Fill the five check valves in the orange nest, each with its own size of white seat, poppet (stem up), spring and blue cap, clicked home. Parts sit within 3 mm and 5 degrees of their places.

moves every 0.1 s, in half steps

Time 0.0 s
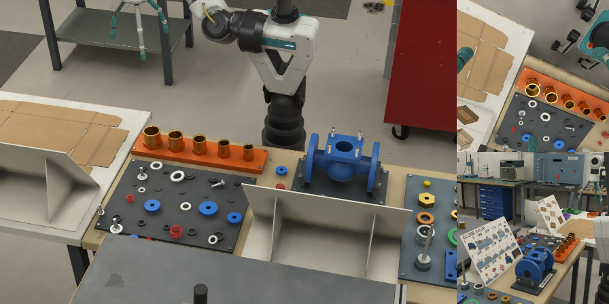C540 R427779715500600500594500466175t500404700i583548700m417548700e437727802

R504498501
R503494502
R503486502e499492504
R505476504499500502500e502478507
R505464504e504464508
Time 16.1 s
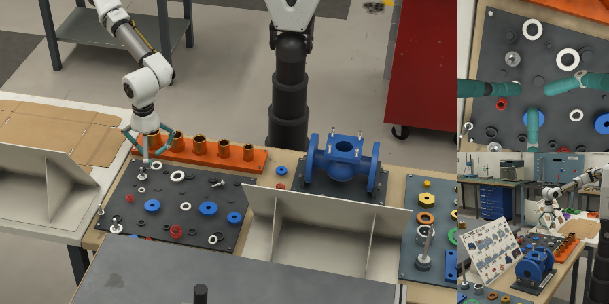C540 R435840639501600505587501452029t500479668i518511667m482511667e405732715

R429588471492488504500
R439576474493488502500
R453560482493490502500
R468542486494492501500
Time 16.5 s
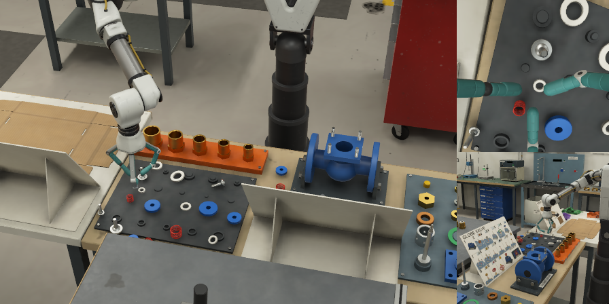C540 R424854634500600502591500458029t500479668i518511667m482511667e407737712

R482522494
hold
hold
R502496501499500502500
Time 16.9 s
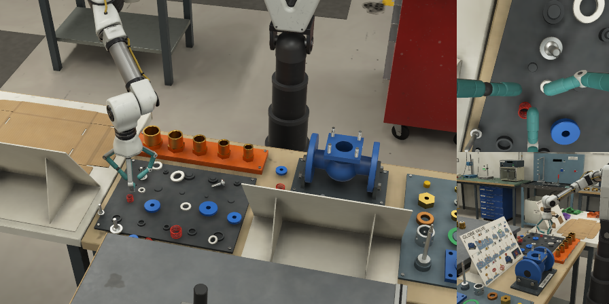C540 R423856633500600500591500459029t500479668i518511667m482511667e407738712

hold
hold
R510508503500498500500
R515520504500496500500
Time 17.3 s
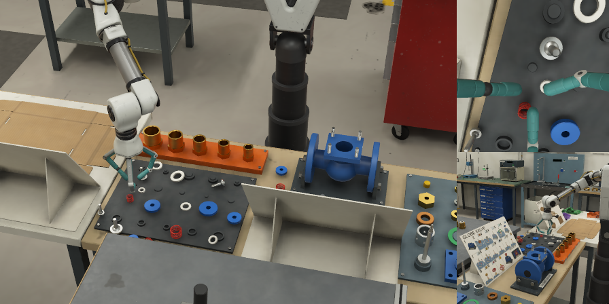C540 R423857633500600500591500460029t500479668i518511667m482511667e407738712

R518532503500494500500
R515534504500492500500
R512532504500490500500
R509526502500490500500
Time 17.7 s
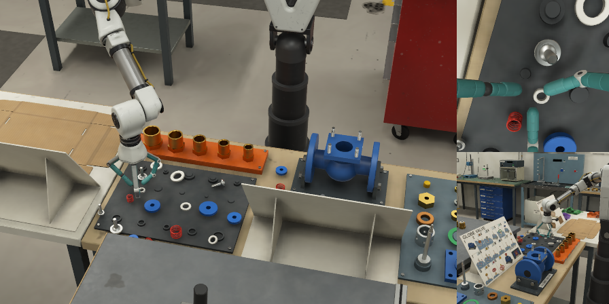C540 R425864633500600500594500465029t500479668i518511667m482511667e409742710

R504518501499492502500
R502512501
R503506502
R503500502500498500500
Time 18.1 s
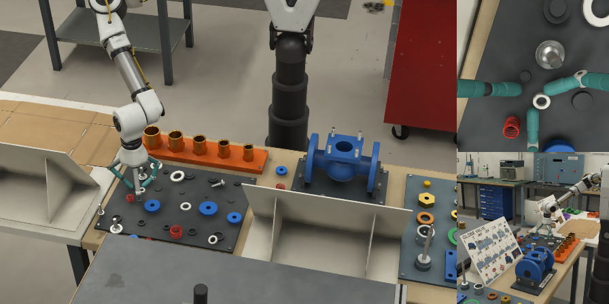C540 R425865633500600500594500467029t500479667i518511667m482511667e409743709

R504498501
hold
hold
Rt500505500i496498500m504498500
hold
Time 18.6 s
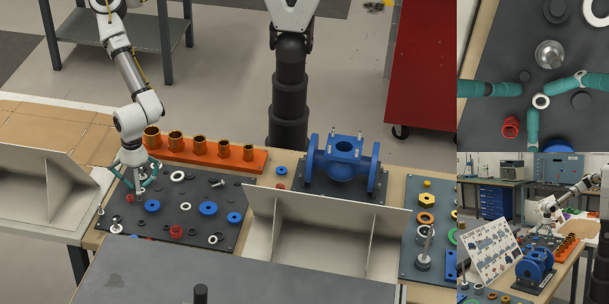C540 R425865633500600500595500468027t500480667i517510667m483510667e409743709

R502498501t500505500i496498500m504498500
Rt500500499i499500500m501500500
Rt500501499i496498498m504498498
Rt500504497i494496496m506497496
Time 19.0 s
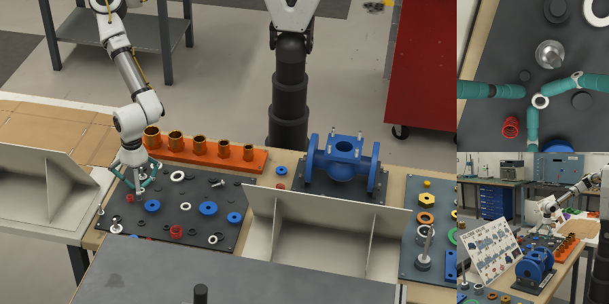C540 R425866633500600500595500468020t500484666i515508667m485508667e409743709

Ri493497496m507496496
Ri494498497m506498497
hold
hold
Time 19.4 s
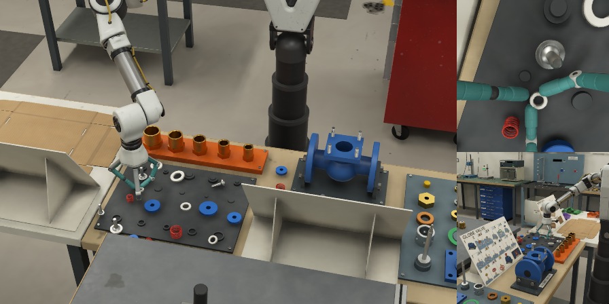C540 R425866633500600500595500468016t500488664i515507667m486506665e409743709

hold
hold
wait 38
R503494502
R503490502
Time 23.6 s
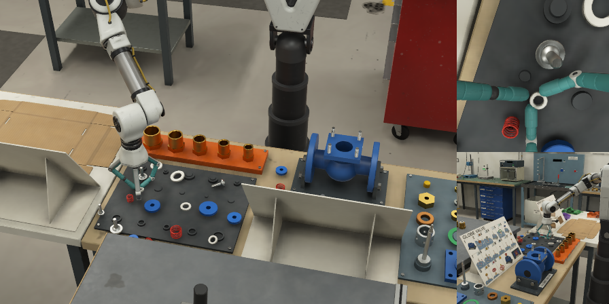C540 R425865633500600500595500468016t500488664i515507667m486506665e409743709

R502482501
R502476501
R508468503
R517464508e492480507
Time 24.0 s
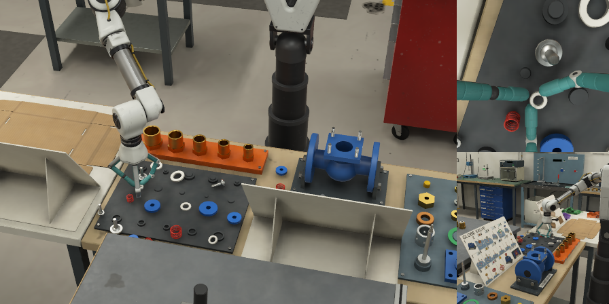C540 R426862633500600500595500468016t500488664i515507667m487505665e408741710

R537464514
R562466525
R589472535
R607474542
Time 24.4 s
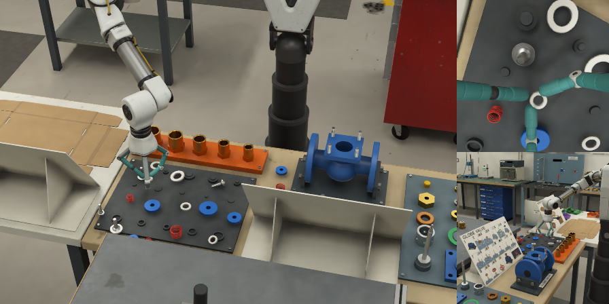C540 R435856637500600500595500468016t500488664i515507667m487505665e407739712

R617478545
R620478544
R620480547
R620480547e507512488
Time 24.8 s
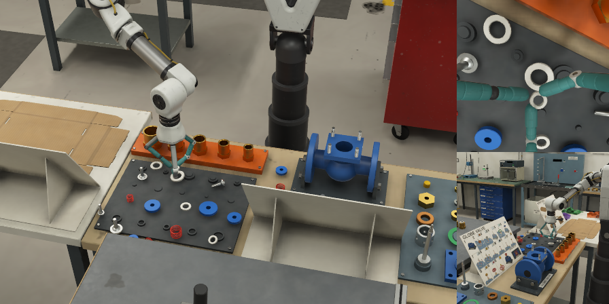C540 R455853645499600500595501468016t500488664i515507667m487505665e407741712

R620480547e510514480
R622480545e515516471
R622480545e518522466
R620480547e523524460
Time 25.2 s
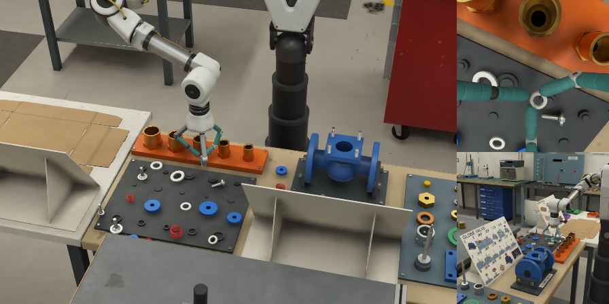C540 R476850653500600500595500468016t500488664i515507667m487505665e410744707

R617480547
R613482544
R602486538
R587492534
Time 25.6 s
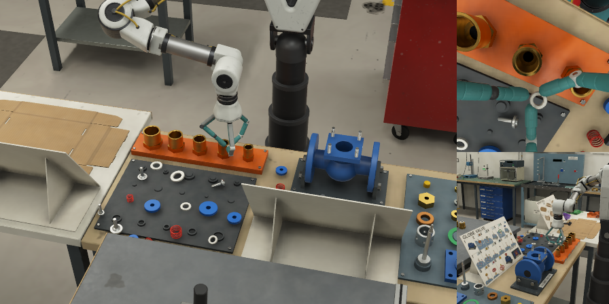C540 R496847661500600500595501468016t500488664i515507667m487505665e417750698

R566498526
R547506518
R527508511
R514506505
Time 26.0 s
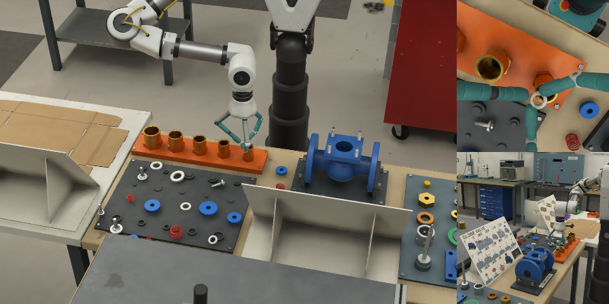C540 R505847665500600500595500468016t500488664i515507667m487505665e421755693

hold
hold
hold
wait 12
R504498501510500497500
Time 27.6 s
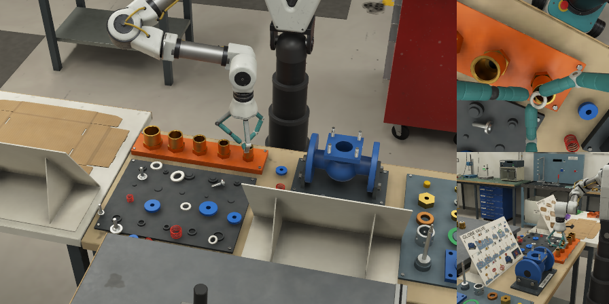C540 R505848665500600500595500468016t500488664i515507667m487505665e422755693

R504500501521500496500
R508500499528500496500
R510502503531500496500
R510500503531500496500
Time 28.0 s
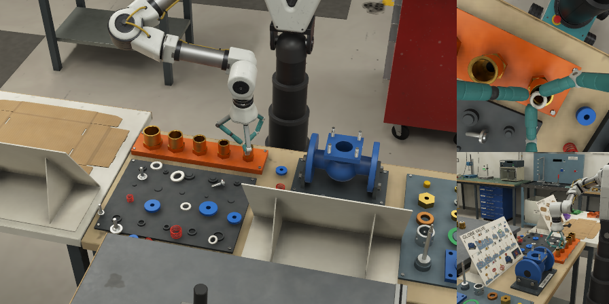C540 R506848666502599515595503468016t500488664i515507667m487505665e424753689

R508502503529500495500
R507502500521500496500
R504506501
R503506502e500496497
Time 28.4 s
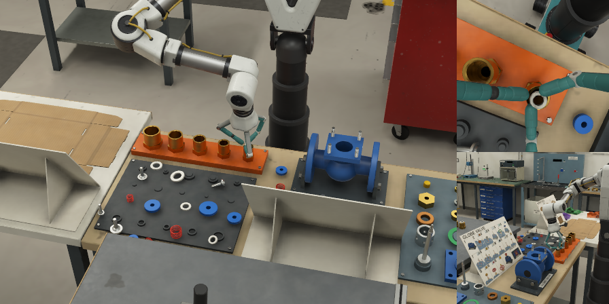C540 R507849667504596529595505468016t500488664i515507667m487505665e426753686

R503506502
hold
hold
Rm504500500
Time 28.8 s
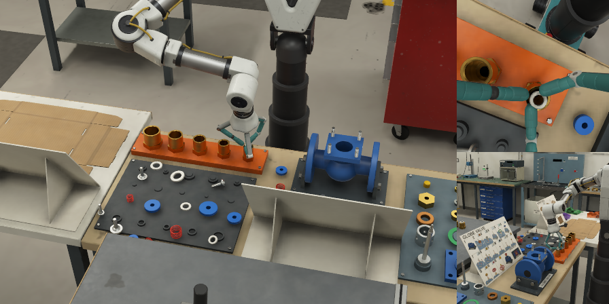C540 R508850667504596528595505468015t500488664i515507667m487505664e426752685

hold
hold
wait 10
R502500504
hold
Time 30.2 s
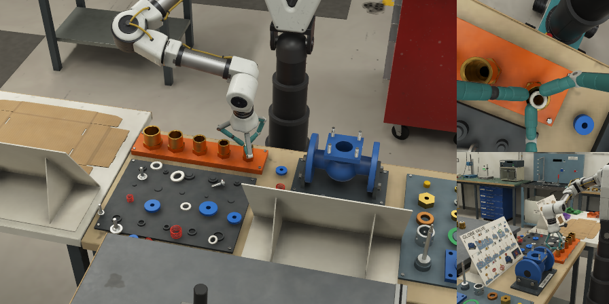C540 R508850667504596528595505468015t500488664i515507667m487505664e426752685

hold
hold
R502500504
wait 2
Rt500499501i494499497m503501501
R502500504t500496502i498501499m500503502
Rt500493503i501503500m496505503
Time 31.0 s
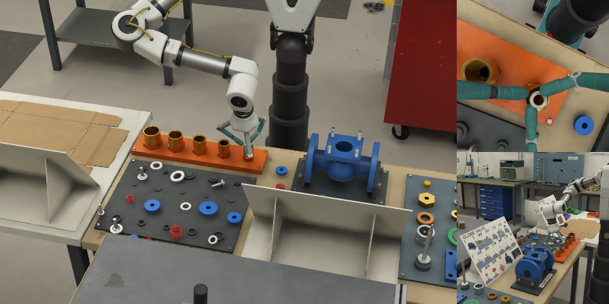C540 R507850667504596528595505468019t500484666i516508667m487506664e426752685

Rt500493503i503503501m495505504
Rt500496501i503502500m494505504
Ri502501500m494505505
Rm494506505
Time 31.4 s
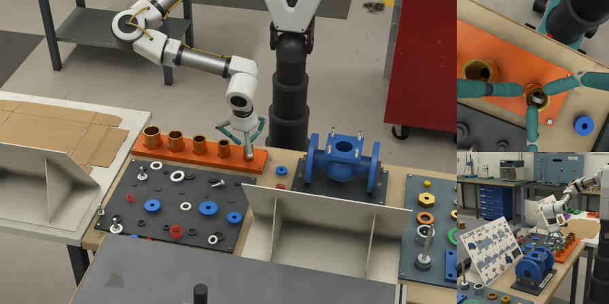C540 R507850668505596528595505468026t500480667i518510667m485508664e426752686

Rm493506506
Rm493506506
Rm492506507
Rm492507507
Rm491507507
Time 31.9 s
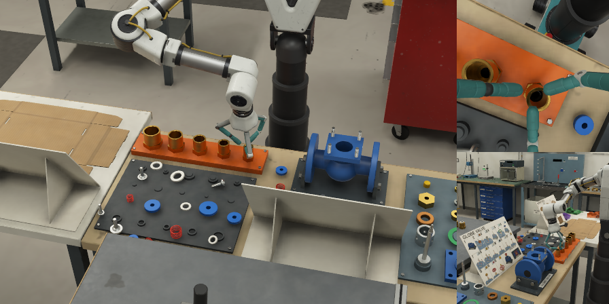C540 R507849667505596528595505468027t500480667i518510667m484509665e426752686

Rm491507507
Rm491507508
hold
Rm492506508
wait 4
Rm492505508
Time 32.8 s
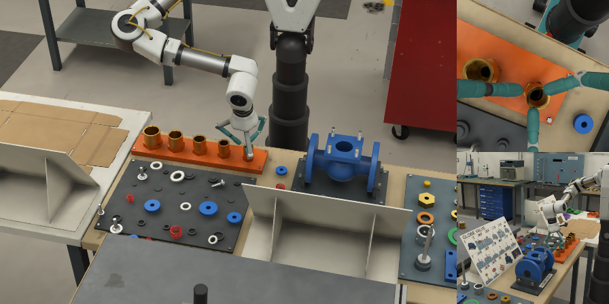C540 R507849667505596528595504468028t500480667i518510667m482510667e426752686

hold
hold
hold
Rm491506508
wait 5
R504502505t500496500i503502500m487508508
R503494502
R498484493i502501500m486508507
R489476479
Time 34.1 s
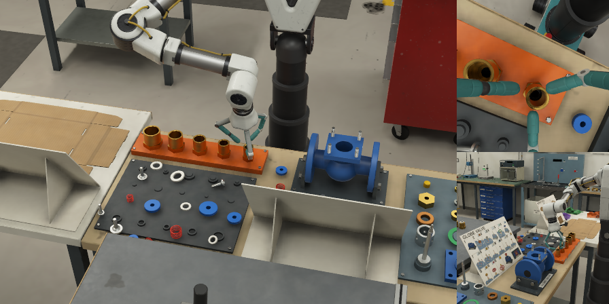C540 R507848667505596528595505468041t500476667i521512668m471517674e426752686

R472470451501496498500m504498496
R456472429500490497500m509495494
R442478408499484494500m509495495
R435482397499480492500
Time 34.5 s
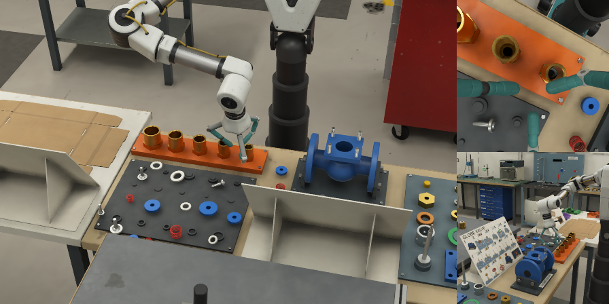C540 R500844656505596529596503473037t500476667i521512668m477513669e425747684

R431482389497478490500
R430482388497476490500e507474480
R430484388496476492500e514478475
R431484389496476492500e519482472
